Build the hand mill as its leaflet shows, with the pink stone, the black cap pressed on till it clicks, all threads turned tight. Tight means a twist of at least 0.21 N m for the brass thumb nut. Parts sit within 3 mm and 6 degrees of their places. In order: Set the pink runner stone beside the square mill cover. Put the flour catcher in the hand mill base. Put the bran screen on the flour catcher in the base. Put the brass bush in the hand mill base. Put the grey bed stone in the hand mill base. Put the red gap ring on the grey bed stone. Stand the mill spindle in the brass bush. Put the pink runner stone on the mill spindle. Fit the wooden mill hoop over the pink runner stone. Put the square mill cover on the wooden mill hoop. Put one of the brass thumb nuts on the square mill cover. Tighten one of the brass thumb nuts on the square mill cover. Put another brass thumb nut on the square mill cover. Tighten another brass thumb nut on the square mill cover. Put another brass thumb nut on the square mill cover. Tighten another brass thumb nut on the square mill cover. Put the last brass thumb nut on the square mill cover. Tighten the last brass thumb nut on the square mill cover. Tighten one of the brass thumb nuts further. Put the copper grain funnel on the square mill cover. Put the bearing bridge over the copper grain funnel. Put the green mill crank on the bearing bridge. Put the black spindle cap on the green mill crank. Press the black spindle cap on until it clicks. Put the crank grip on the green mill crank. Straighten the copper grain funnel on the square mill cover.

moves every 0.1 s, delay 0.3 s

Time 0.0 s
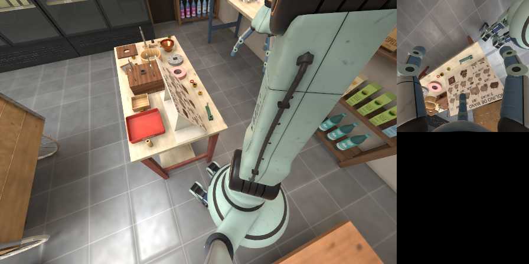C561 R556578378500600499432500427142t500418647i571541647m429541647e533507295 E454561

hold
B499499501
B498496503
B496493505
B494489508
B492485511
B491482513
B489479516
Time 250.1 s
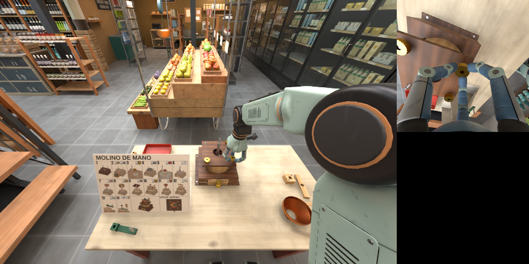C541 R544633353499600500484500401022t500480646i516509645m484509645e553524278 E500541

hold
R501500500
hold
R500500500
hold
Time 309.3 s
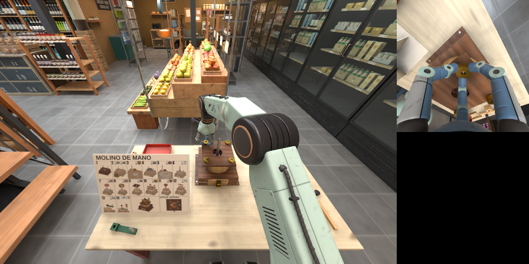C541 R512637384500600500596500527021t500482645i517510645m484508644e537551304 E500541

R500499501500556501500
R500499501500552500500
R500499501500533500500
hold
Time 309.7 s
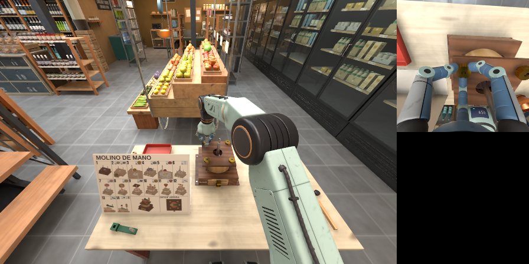C541 R511637384500600500585500447021t500482644i517510646m485509644e537551304 E500541

Rt500525485i466480473m532485476
Rt500526484i465479472m533484475
Rt500521488i471483479m527487481
Rt500508497i489493495m510495495
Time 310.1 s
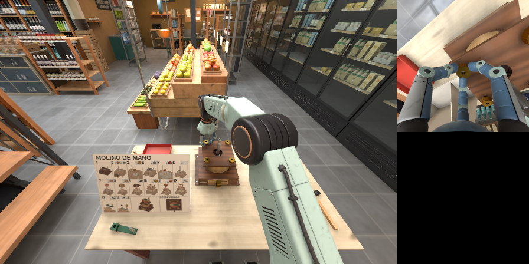C541 R511637384500600500548500412021t500482644i518509646m485509644e537551304 E500541

Rt500499500i501500500m499500500
R500499500500499500500t500497500i502501500m498501500
R500500500500495500500t500496500i503501500m497502500
R500500500500477500500
R500500500500458500500t500499500
R500500500500449500500
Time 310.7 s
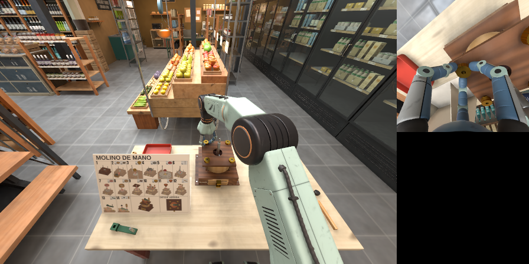C541 R511637384500600500550500413027t500479645i520511646m482510645e537551304 E500541

R500500500500446500500
R500500500500446500500t500499500i502501500m498501500
R500500500500445500500t500497501i502502500m497501501
R500500500500445500500m497501501
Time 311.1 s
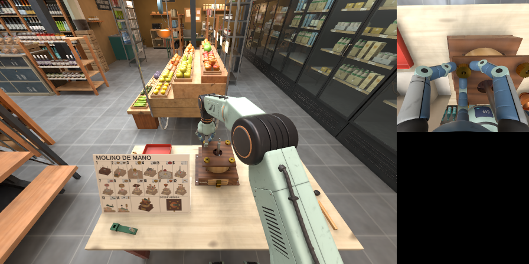C541 R511637384500600500591500459030t500477645i521511646m481512645e537551304 E500541

R500500500500445500500m498501501
R500500500500445500500t500498501
R500500500500445500500m499501500
R501500500500446500500
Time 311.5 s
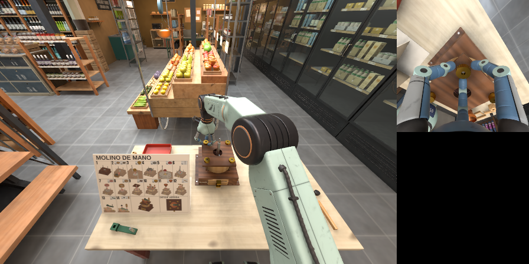C541 R511637384500600500592500540035t500475646i523513646m478512646e537551304 E500541

R501500500500446500500t500499500m499501500
R500500500500445500500
R500500500500445499500
R500500500500445499500
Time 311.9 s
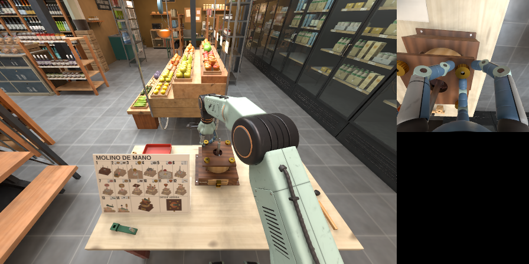C541 R512637384500600500533500594037t500473647i523513646m477513646e537551304 E500541

R500500500500446500500
R500500500500445500500
R500500500500445500500
R499500500500446499500
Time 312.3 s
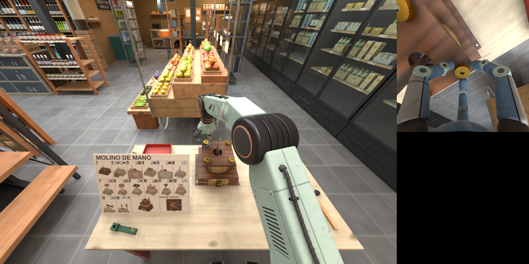C541 R512637384500600500452500588038t500473647i523513646m477514646e537551304 E500541

R500501500500446499500
R500500500500446500500
R500500500500446500500
R500500500500445500500
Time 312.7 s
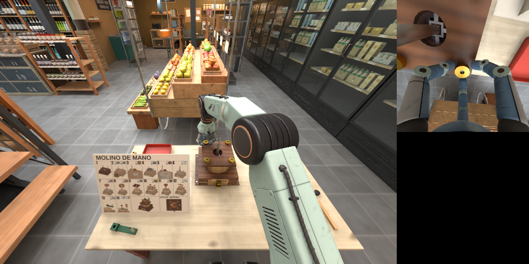C541 R511637384500600500403500524038t500473647i523513646m477514646e537551304 E500541

R500500500500445499500
R500500500500446499500
R500500500500446500500
R500500500500445500500
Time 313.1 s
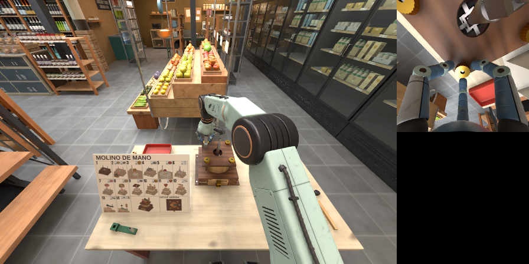C541 R511637384500600500417500445038t500473647i523513646m477514646e537551304 E500541

R500500500500449500500
R500500500500468500500
R500500500
hold
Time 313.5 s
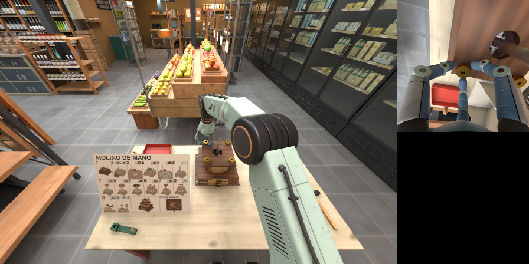C541 R511637384500600500483500401038t500473647i523513646m477514646e537551304 E500541

hold
Rt500512500i490495500m509494500
hold
R500500500500501500500i491495500m509494500
R500500500500505500500t500507496i489493494m509495495
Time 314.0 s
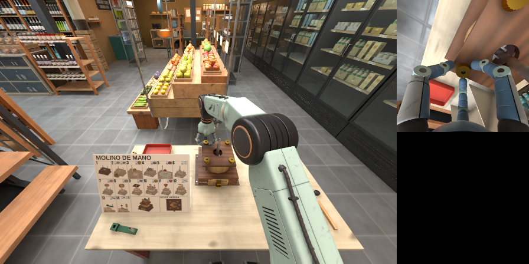C541 R511637384500600500502500400038t500473647i523513646m477514646e537551304 E500541

R500501500500522500500t500517490i477486485m521488486
R500501500500541500500t500520487i474485481m524486482
R500500500500551500500t500520488i474485481m524486483
R500499500500552500500t500524486i470483478m527483480
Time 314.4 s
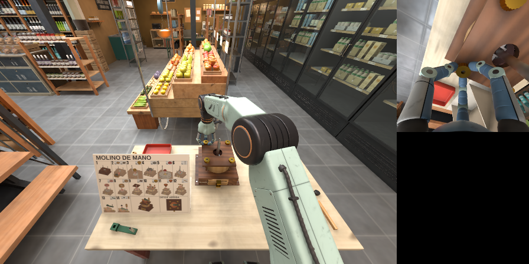C541 R511637384500600500498500400025t500481648i518511648m483510647e537551304 E500541

R500499500500553500500t500527483i467481474m530481476
R500499500500554501500t500529481i465480470m533480472
R500499500500554501500
R500499499500554500500
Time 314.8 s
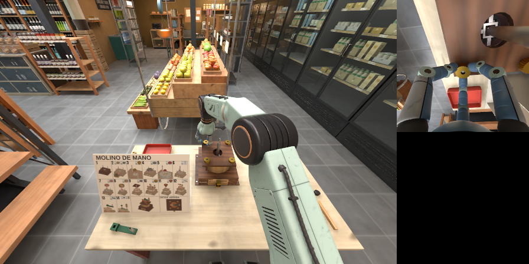C541 R512637384500600500435500424022t500481646i517510646m484510645e537551304 E500541

R499498499500553500500m532479472
R499498499500553500500
R499498500500553500500
R499498500500552500500
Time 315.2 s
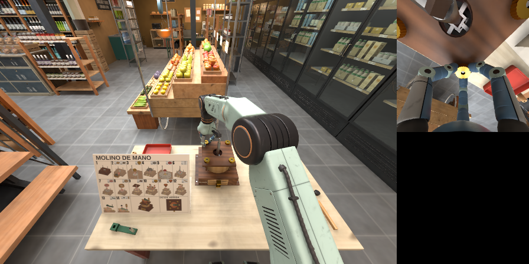C541 R512637384500600500400500495021t500482645i516510645m485510645e537551304 E500541

R499498499500544501500
R499498499500536501500i467478471
R499498500500534500500
R499498500500532500500
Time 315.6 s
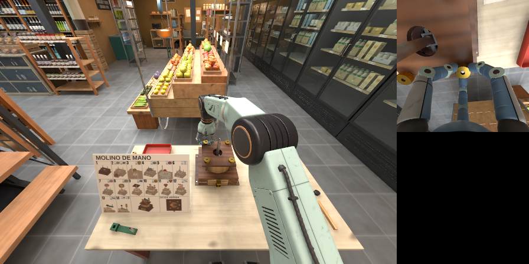C541 R512637384501600500427501569021t500481645i516510645m484509645e537551304 E500541

R499498499500532500500
R498498500500532500500
R498498500501532501500
R498498500501530501500
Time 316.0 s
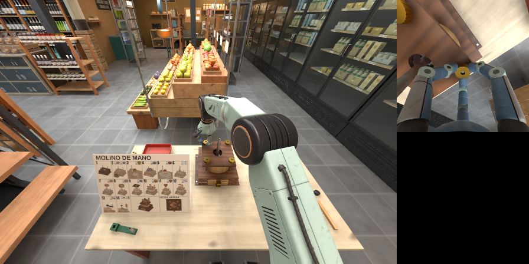C541 R512638384500600500471501596021t500481645i516510645m484509645e537551304 E500541

R498498500500519500500
R498498500500507500500
Rm531477472
hold
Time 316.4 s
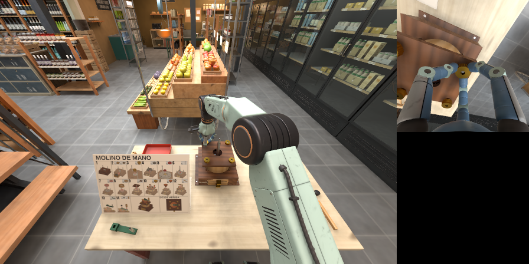C541 R512638384500600500518500598021t500481645i517509645m485510645e537551304 E500541

R498498500500502500500
R498498500500513500500
R498498500500525501500
R498498500501530501500
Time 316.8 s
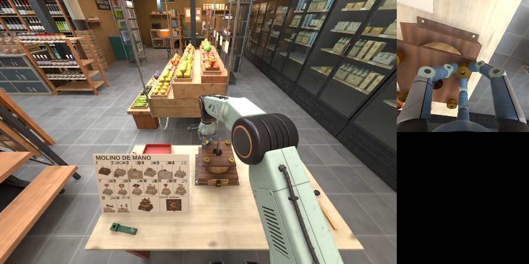C541 R512638384500600500524500597021t500481645i517509645m485510645e537551304 E500541

R498498500501532500500
R497498500500532500500i465481471m530476473
R497498501500532500500
R498498502501533500500i461484470m529479474
